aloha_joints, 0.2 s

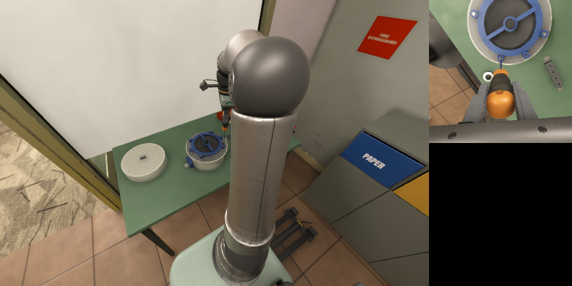R joints 25 11 -2 101 0 68 -91, 449 -205 303, 0 0 -100, 90 -43 0, 31. Torso joints 512. Base. Camera 2 110 723, 59 -34 -73, -50 -86 0
[0.441, 0.192, -0.026, 1.768, 0.005, 1.182, -1.592, 0.28, 0.512, 0.000, 0.000, 0.000]

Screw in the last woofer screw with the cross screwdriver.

[0.481, 0.197, 0.020, 1.779, -0.005, 1.166, -2.028, 0.20, 0.512, 0.000, 0.000, 0.000]
